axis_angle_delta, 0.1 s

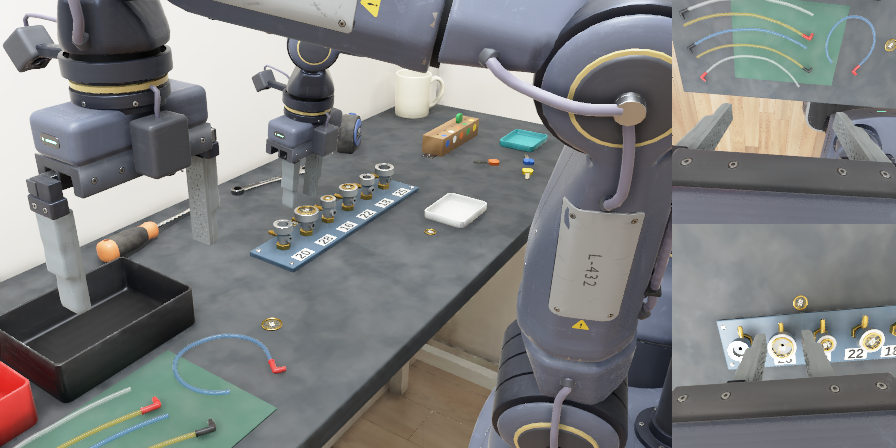R 511 11 69, 12 0 -99, 0 -100 0, 37. L 315 437 220, 0 0 -100, 0 -100 0, 110. Camera -53 708 465, 52 -73 -45, -81 -58 0

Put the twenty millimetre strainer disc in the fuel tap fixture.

right position: 2.8 -1.7 -0.3; rotation: 0.03 1.00 0.00 3.3
left position: 0.0 0.0 0.0; rotation: 0.74 -0.65 -0.17 0.1
